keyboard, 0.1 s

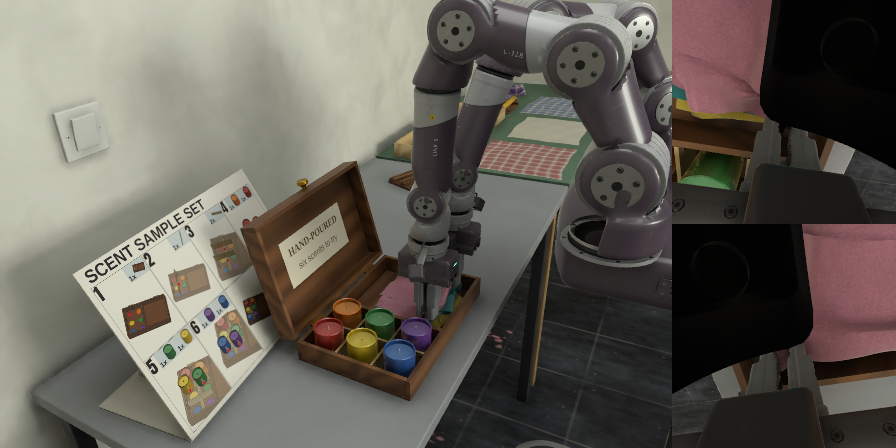R 190 601 933, -2 100 -2, -86 0 51, 12. L 130 600 832, 0 100 1, 86 0 -52, 11. Base. Camera 650, -3 45 89, 100 6 0

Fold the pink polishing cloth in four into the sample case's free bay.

R> d3 f1 s1 z9 L> d2 s1 z10
